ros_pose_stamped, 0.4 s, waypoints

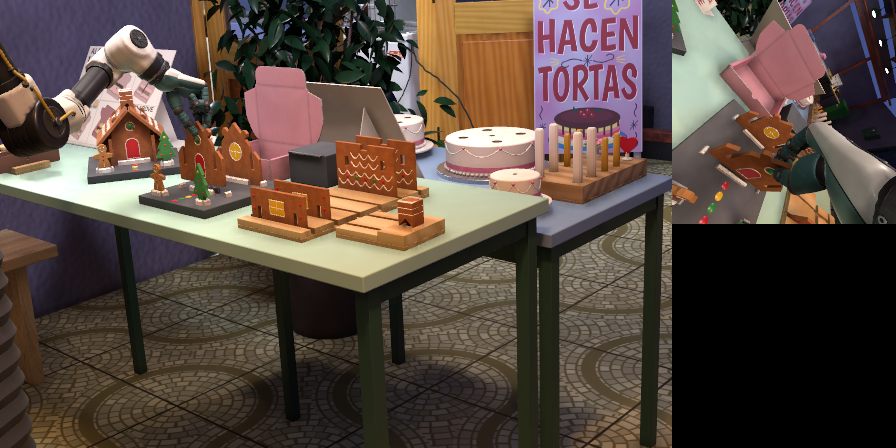R 475 -404 159, -11 -31 -94, 88 -46 5, 2, tips 15 38 125, 24 54 126, 8 55 125, -10 42 56, -21 38 54. Base. Camera -1383 -1304 536, 91 30 -29, 29 -95 -7
pose: {position: {x: 0.4751, y: -0.4037, z: 0.1594}, orientation: {x: 0.846, y: 0.507, z: -0.130, w: 0.105}}
gripper: {position: 0.0018}
thumb: {thumb_x: 0.0149, thumb_y: 0.0378, thumb_z: 0.1247}
index: {index_x: 0.0237, index_y: 0.0544, index_z: 0.1265}
middle: {middle_x: 0.0077, middle_y: 0.0549, middle_z: 0.1254}
ring: {ring_x: -0.0097, ring_y: 0.0419, ring_z: 0.0563}
little: {little_x: -0.0208, little_y: 0.0382, little_z: 0.0543}
base: {forward: 0.0000, left: 0.0000, turn_left: 0.000}

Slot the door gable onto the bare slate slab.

pose: {position: {x: 0.4751, y: -0.4037, z: 0.1554}, orientation: {x: 0.846, y: 0.507, z: -0.130, w: 0.105}}
gripper: {position: 0.0000}
thumb: {thumb_x: 0.0180, thumb_y: 0.0653, thumb_z: 0.1125}
index: {index_x: 0.0208, index_y: 0.0416, index_z: 0.1214}
middle: {middle_x: 0.0057, middle_y: 0.0430, middle_z: 0.1190}
ring: {ring_x: -0.0098, ring_y: 0.0420, ring_z: 0.0558}
little: {little_x: -0.0205, little_y: 0.0386, little_z: 0.0541}
base: {forward: 0.0006, left: 0.0006, turn_left: -0.001}
